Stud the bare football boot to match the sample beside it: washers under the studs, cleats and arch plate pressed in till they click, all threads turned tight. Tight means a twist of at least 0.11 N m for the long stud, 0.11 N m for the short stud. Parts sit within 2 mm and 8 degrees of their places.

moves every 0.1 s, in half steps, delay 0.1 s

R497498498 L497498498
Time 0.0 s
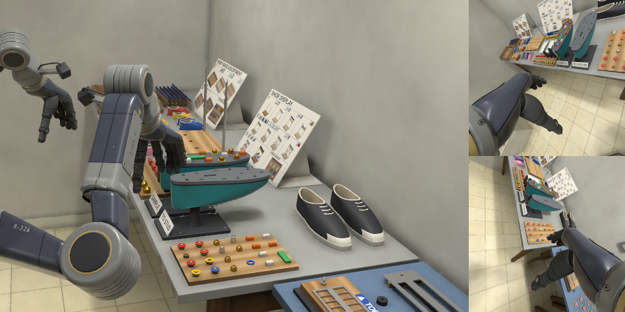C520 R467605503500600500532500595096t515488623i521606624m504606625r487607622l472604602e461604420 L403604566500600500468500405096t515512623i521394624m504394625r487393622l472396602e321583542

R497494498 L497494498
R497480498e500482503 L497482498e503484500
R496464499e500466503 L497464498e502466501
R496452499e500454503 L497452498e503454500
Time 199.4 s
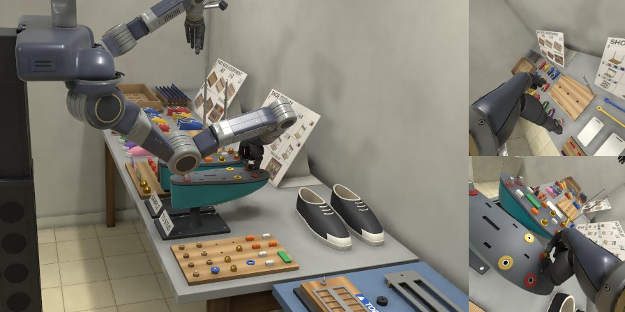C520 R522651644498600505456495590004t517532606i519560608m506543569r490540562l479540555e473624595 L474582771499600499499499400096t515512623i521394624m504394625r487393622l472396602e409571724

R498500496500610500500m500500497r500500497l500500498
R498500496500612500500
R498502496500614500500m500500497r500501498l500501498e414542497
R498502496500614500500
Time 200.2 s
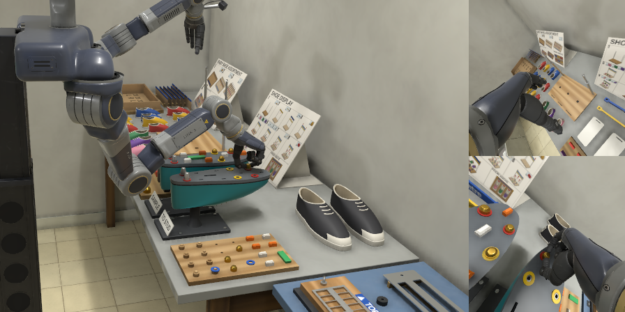C520 R522651643504600502594495534004t517533606i519560608m506544563r490541557l478542552e440641596 L474582771500600499499499400096t515512623i521394624m504394625r487393622l472396602e409571724

R498502499498614499500m500501500r500501499e495448558
R497502500497614500500
R498500499497612500500
R498500499497596500500
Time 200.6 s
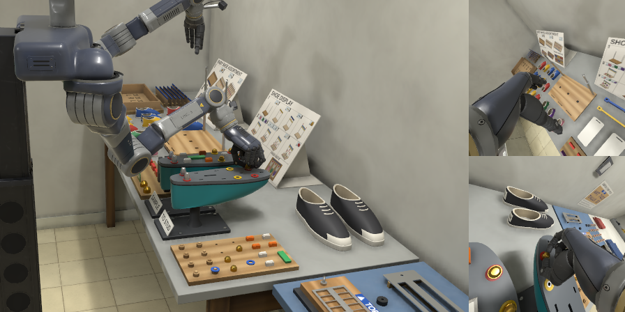C520 R521651643504600499588495452005t517533606i519560608m506545563r490542556l478541551e438632607 L474582771500600499499499400096t515512623i521394624m504394625r487393622l472396602e409571724

R500500500497576500500
R501500498497548500500
R500498497500520500500
R501498496500504500500
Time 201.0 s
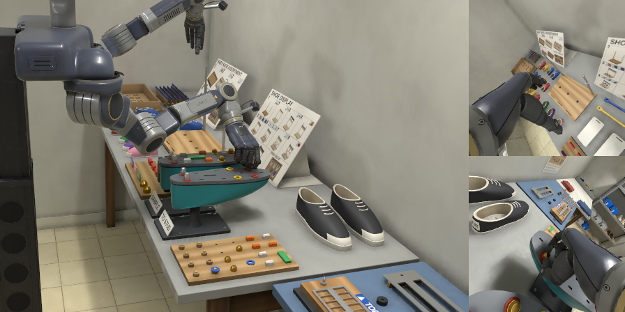C520 R521651643504600496555494417005t516533606i519560608m506545563r490542556l478541551e447618615 L474583771500600499499499400096t515512623i521394624m504394625r487393622l472396602e409571724

hold
Rt503508496r500501499
R502500497499496502500t501504498i500496498r500501500
R502500497499490502500t500499500i500501500r500499500
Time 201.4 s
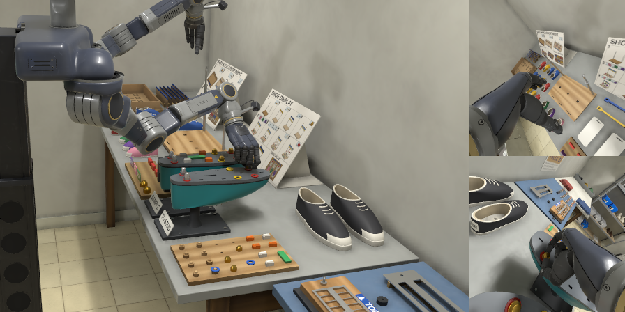C520 R521651643504600496555495417005t517533606i519560608m506545563r490543556l478541551e447618615 L474582771500600499499499400096t515512623i521394624m504394625r487393622l472396602e409571724

R502500497499472502500t500498500i500502500r500499500
R501500496499448502500t500497501i500503500
R501500496500422500500t500497501i500503500
R500500497500400500500t500498500e455570453
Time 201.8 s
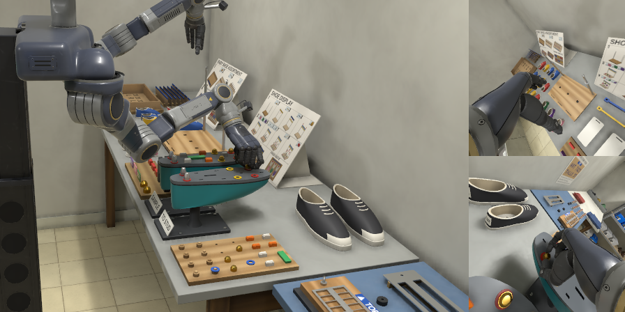C520 R521651643504600497576495435009t516530607i519562608m506545563r490542556l478541551e444623612 L474583771499600499499499400096t515512623i521394624m504394625r487393622l472396602e409571724

R500498497500388500500t500498499
R501498496500386500500t500500499i499501500m500499503r500499502l500499501
R502498497501386498500m500500506r500499506l500499503
R503498500501384498500t501501500m500500506l501497504
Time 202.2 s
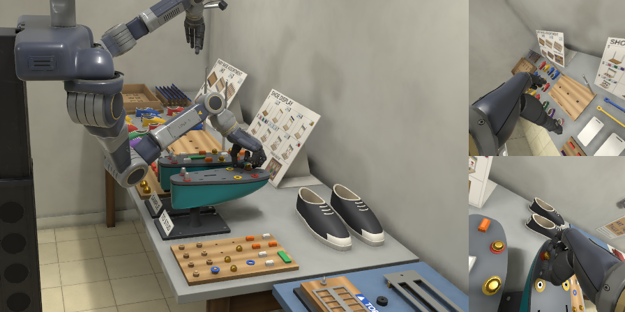C520 R522651643505600500599495512011t516528606i518564608m506545565r490541557l478541552e437638601 L474582771500600499499499400096t515512623i521394624m504394625r487393622l472396602e409571724

R503498500500384500500m500500506l501499505
R501498498502384501500m500499505r500500502
R499498502502384501500m500499504r500500502l500500503e573476505
R499498502502384501500r500500502
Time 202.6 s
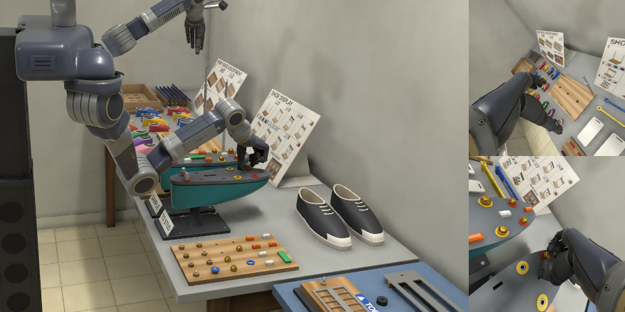C520 R522651643503600503555496583011t517529606i518565608m506544572r490541563l479539557e445641595 L474583771500600499499499400096t515512623i521394624m504394625r487393622l472396602e409571724

R499498502502382501500r500500502l500500502
R500498500502382501500m500500501r500500502
R498496499500388503500e595424504
R497496498500396503500
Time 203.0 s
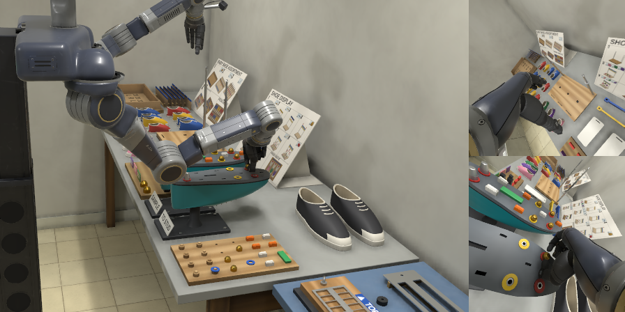C520 R522651644500600505472496596010t517529606i518565608m506544574r490540565l478539559e464631596 L474583771500600499499499400096t515512623i521394624m504394625r487393622l472396602e409571724

R495494497500408503500
R496496495500424500500
R496496495500444500500
R496498495500472500500
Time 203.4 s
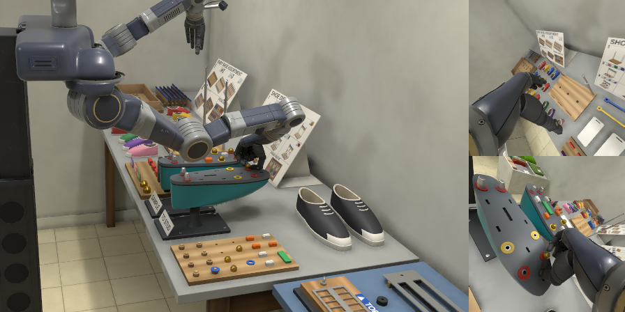C520 R522651645496600503420495560010t517529606i518565608m506544574r490540566l478539559e480615596 L474583771500600499499499400096t515512623i521394624m504394625r487393622l472396602e409571724

hold
hold
Rt500503500i500497500
R497498498502502501500t500505500i500495500
R497498498502504501500i501495500
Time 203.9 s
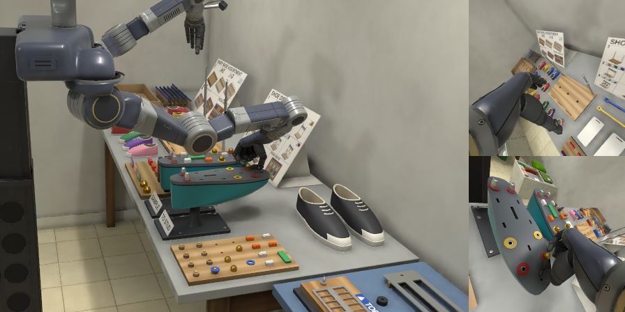C520 R521651644496600503416495554010t517529606i518564608m506544574r490540566l478539559e483610596 L474582771500600499499499400096t515512623i521394624m504394625r487393622l472396602e409571724

R498498496500508500500t500501500i501494500
R497498498500512500500t500500499i500498498
R498500496500520500500t501504497i501495496m500500498r500500498l500500498
R499500494500538500500t501508496i501492495m500500497r500500497l501500497
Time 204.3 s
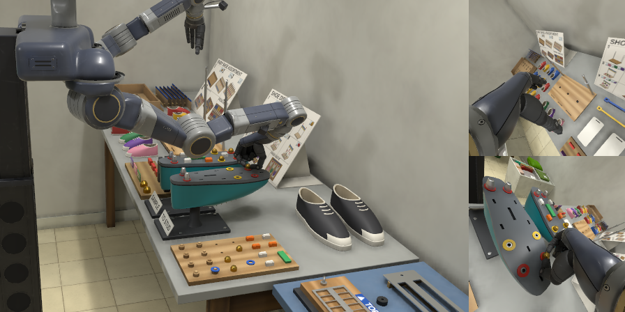C520 R521651645496600503419495559006t517531607i518560609m507544574r490540566l478539559e481612596 L474583771500600499499499400096t515512623i521394624m504394625r487393622l472396602e409571724

R500498497500560500500t501508496m500500497
R500498497500582500500t502509496i502491496m500500497r500500497l501501497
R498500496500598500500t501509496m500500497r500500497e419572506
R498500496500608500500m500500497l500500498
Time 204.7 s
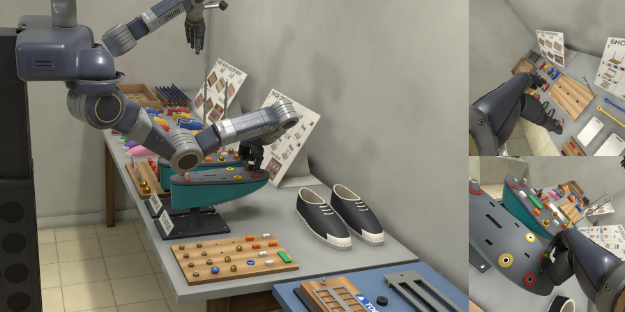C520 R522651644498600505460495592005t518532606i518560608m507544570r490540562l479540555e467628596 L474582771499600499499499400096t515512623i521394624m504394625r487393622l472396602e409571724

R498500496500612500500m500500497r500500497l500500498
R498500496498614499500
R498500496498614499500m500500497r500501497l500501498e414538497
R498500496500614500500
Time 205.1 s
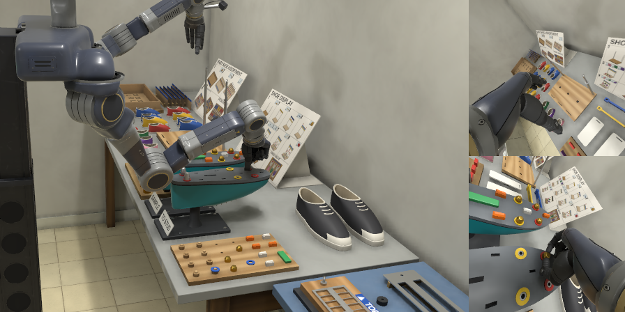C520 R522651644502600504542495591004t517533606i519560608m507544567r490540559l479540553e448640595 L474582771500600499499499400096t515512623i521394624m504394625r487393622l472396602e409571724

R497500498500614500500m500500497l500501498
R497500498498614499500m500501498r499501499
R497500498498614499500
R497502498498614499500
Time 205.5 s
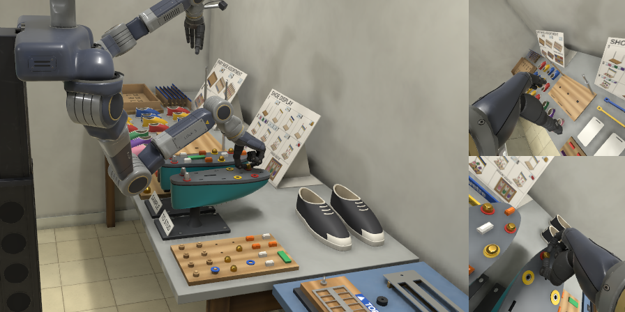C520 R522651643504600502592495538004t517533606i519560608m507544564r490541557l478541551e439641597 L474582771500600499499499400096t515512623i521394624m504394625r487393622l472396602e409571724

R497500500498614499500t502509496m500501499r500501499l500501500
R497500500497612500500
R498500499497610500500e538414564
R498500499497592500500
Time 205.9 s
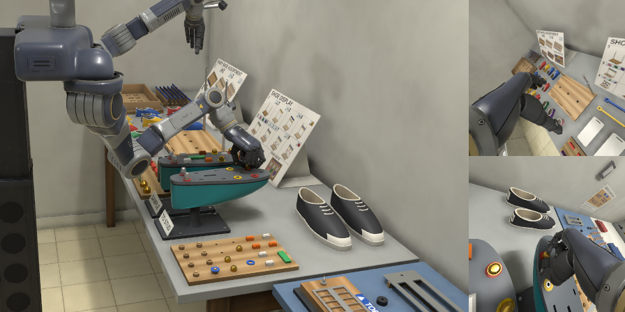C520 R521651643504600499590495456005t517533606i519560608m507545563r490542556l478542551e439631607 L474582771500600499499499400096t515512623i521394624m504394625r487393622l472396602e409571724

R500500500497568500500
R501498498500540500500
R501498496500514500500
hold
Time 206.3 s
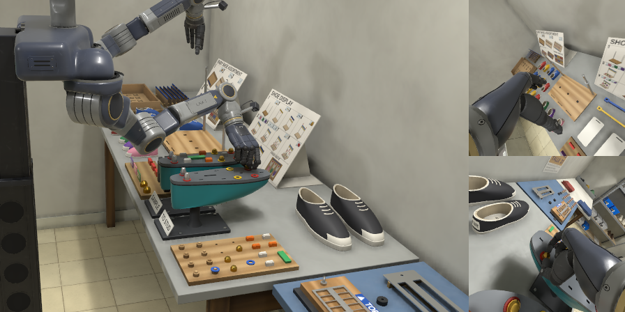C520 R521651643503600496555495417005t517533606i519560608m507545562r490543556l478542551e447618615 L474583771500600499499499400096t515512623i521394624m504394625r487393622l472396602e409571724

hold
R502498497499494502500t501505498i500495498
R502500497499484502500t500501500i500499500
R502500497500462500500t500499500i500501500
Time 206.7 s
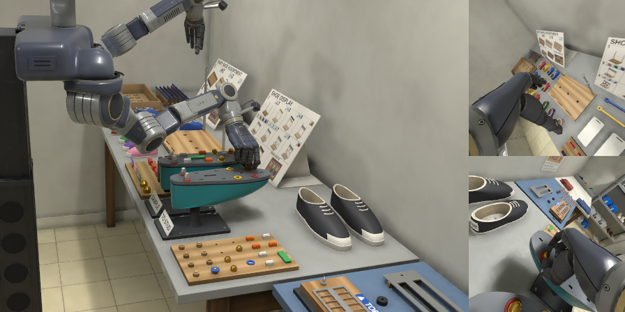C520 R521651643503600496555495417005t517533606i519560608m507545562r490543556l478542551e447618615 L474583771500600499499499400096t515512623i521394624m504394625r487393622l472396602e409571724

R502500497500438500500t500497501i500503500
R502500497499412502500t500496500i500503500
R501500496499394502500e459568451
R501498496498386499500
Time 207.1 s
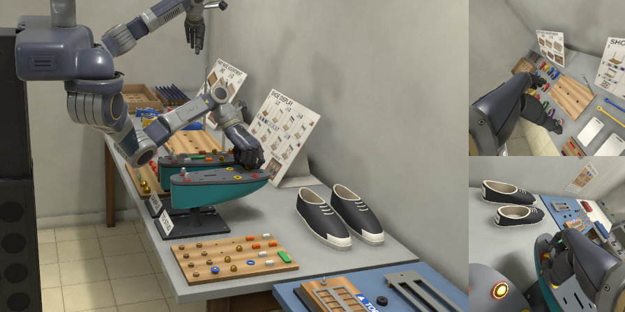C520 R521651643504600498585496448010t517530607i518563608m507545562r490543556l478542551e440629609 L474583771500600499499499400096t515512623i521394624m504394625r487393622l472396602e409571724

R501498498500384497500t500500499i500501499m500499503r500499502l500499501
R500498500501384498500m500499506r500497503l501498505
R501498498502384501500i499501500r500498506l500499503
R503498500502384501500t501501500m500500506r500499504l501498506
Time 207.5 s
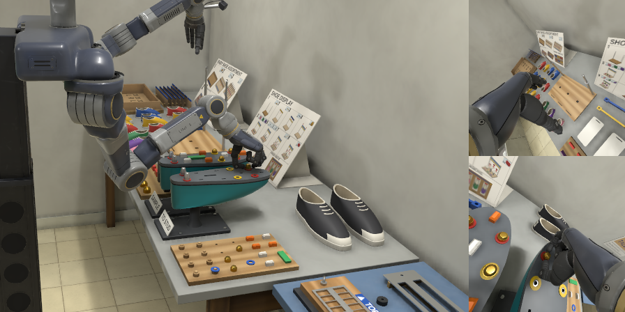C520 R522651643505600501595495531011t517528606i518564608m507544565r490541558l478541552e437640598 L474582771500600499499499400096t515512623i521394624m504394625r487393622l472396602e409571724

R502498501502384501500m500500505r500500503
R499498502502384501500m500499505r500500502e577470506
R499498502502382501500r500500502l500500502
R497498500502382501500r500500502
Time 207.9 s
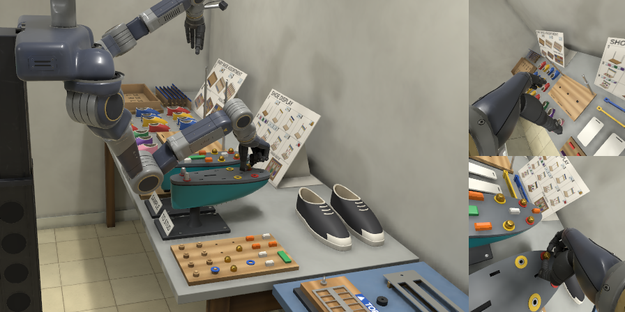C520 R522651644502600504539496592010t517529606i517565608m507544572r490540563l479539558e450638596 L474583771500600499499499400096t515512623i521394624m504394625r487393622l472396602e409571724

R498496499502384501500r500500502
R498496499500392503500r500500502
R497496498500400503500
R495496497502412501500
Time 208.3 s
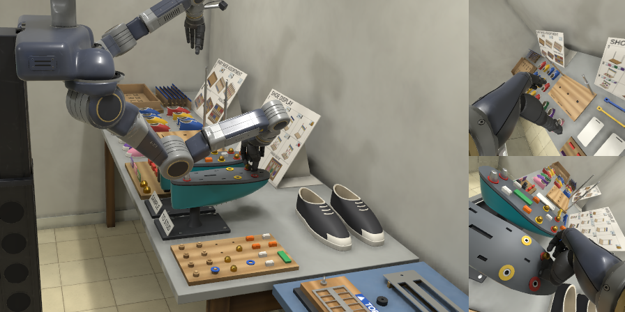C520 R522651645499600504456496590010t518529606i517565608m507543574r490540565l478539559e471626596 L474583771500600499499499400096t515512623i521394624m504394625r487393622l472396602e409571724

R496496495502428501500
R496498495500456500500
R498498496500482500500
hold
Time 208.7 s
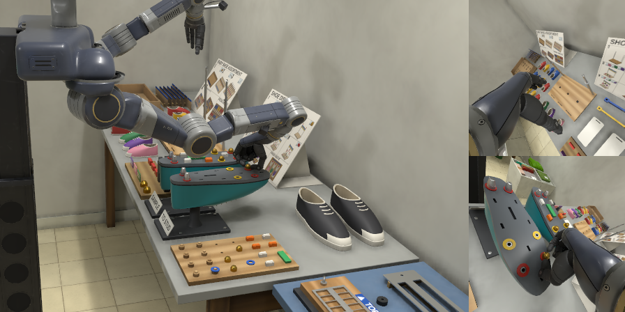C520 R521651645496600503417495555010t518529606i517565608m507543574r490540566l478539559e483611595 L474583771500600499499499400096t515512623i521394624m504394625r487393622l472396602e409571724

R498498496
hold
Rt500502500i500498500
R497498498500502500500t500505500i501495500
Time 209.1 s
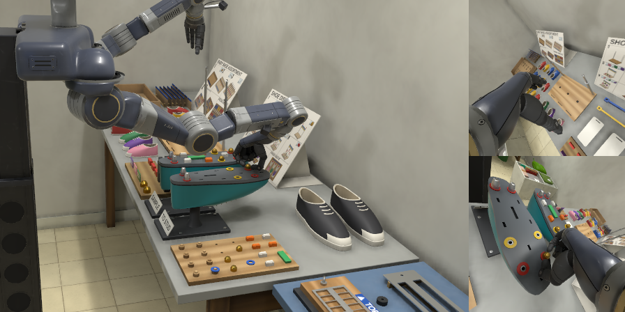C520 R522651644495600503416495554010t518529606i517565608m507543574r490540566l478539559e483610595 L474582771500600499499499400096t515512623i521394624m504394625r487393622l472396602e409571724

Ri501495500
R496498495500504500500t500502500i501494500
R496498495501506498500t500499499i500499499
R498500496501510498500t501503498i501495497m500500499r500500499l501500499
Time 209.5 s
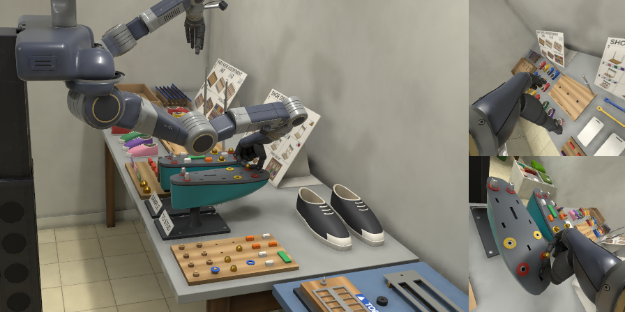C520 R521651644495600503417495555005t517532607i518561609m507543574r490540566l478539559e483610595 L474583771500600499499499400096t515512623i521394624m504394625r487393622l472396602e409571724

R498500496500516500500t501507496i501493495m500500497r500500497l501500497
R498498496500532500500t501509496i501492495e475530507
R498498496500554500500t501509497i501491496m500500497r500500497
R498498496500578500500t501509496m500500497r500500497l501500498
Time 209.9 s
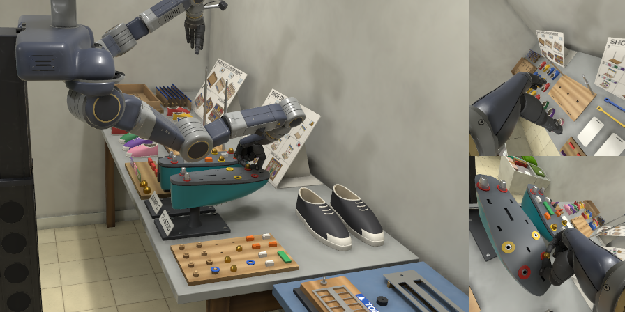C520 R522651644496600503426495567005t517532606i518560607m507543571r490540563l479539557e479616596 L474583771500600499499499400096t515512623i521394624m504394625r487393622l472396602e409571724

R498498496500596500500m500500497l501500498
R499500494500606500500m500500497r500500497l500500498
R498500496500610500500i502491495m500500497r500500497l500500498e408562501
R498500496500614500500
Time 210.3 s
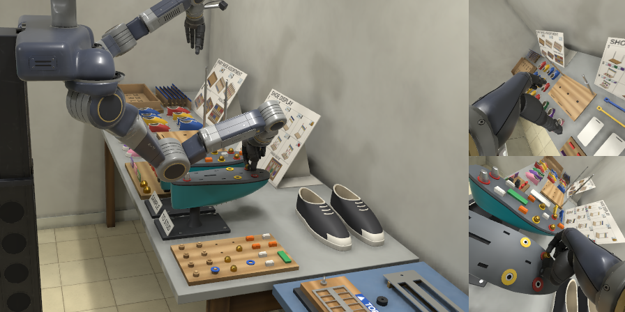C520 R522651644499600505484495599004t517533606i518560608m507543568r490540560l479539555e464631596 L474582771500600499499499400096t515512623i521394624m504394625r487393622l472396602e409571724

R498500496500614500500m500500497r500501498l500501498
R498500496500614500500e420528499
R498500496498614499500
R497500498498614499500m500501499r499501499l500501499
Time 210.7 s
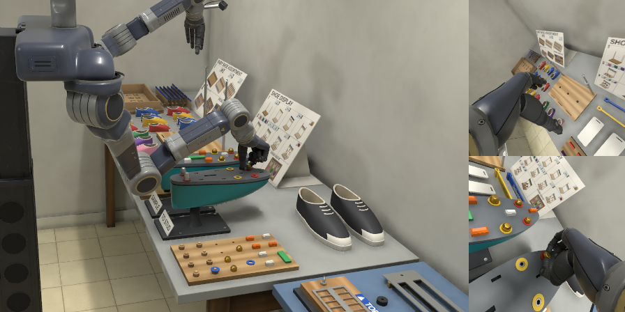C520 R522651643502600504564495577004t517533606i519560608m507543564r491540558l479540552e445641595 L474582771500600499499499400096t515512623i521394624m504394625r487393622l472396602e409571724

R497500498498614499500
R497500498498614499500
R497500498498616499500t502509496m500501499r500502499l500501499
R497500498498614499500
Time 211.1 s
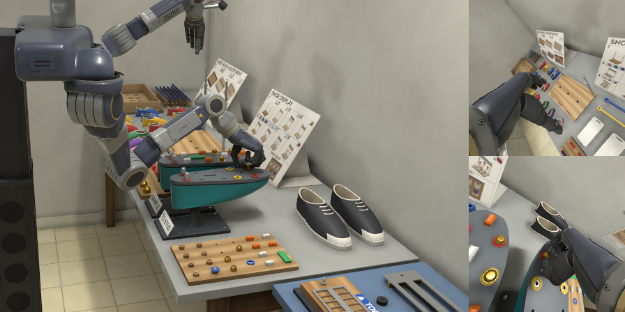C520 R521651643504600500600496491005t517533606i519560608m507544563r490541557l478541551e437635604 L474582771500600499499499400096t515512623i521394624m504394625r487393622l472396602e409571724

R498500499498612499500
R498500499498598499500
R498500499497576500500
R500498497499548502500
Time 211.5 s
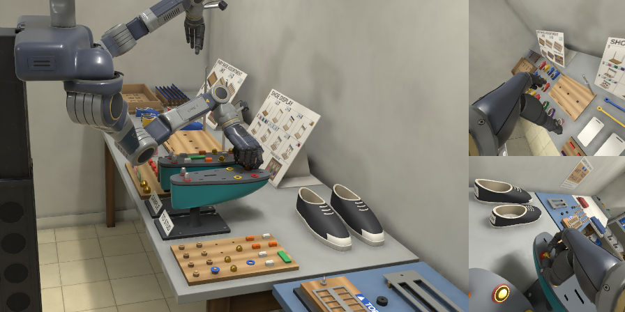C520 R521651643504600497570495429005t517533606i519560608m507545562r490543556l478542551e443623612 L474583771500600499499499400096t515512623i521394624m504394625r487393622l472396602e409571724

R500498497500520500500
hold
hold
Rt502508496
